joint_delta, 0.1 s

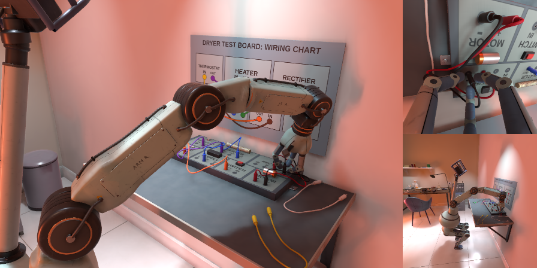R joints 26 36 52 24 80 -95, 616 -195 57, 14 27 -95, 40 86 31, 21, tips 0 -20 147, 14 9 146, -15 9 145. Torso joints 19. Base. Camera -222 -545 505, 71 61 -36, 66 -76 1

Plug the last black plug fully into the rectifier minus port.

R464501465402519590480t500510497i491495496m509494496 B500500500
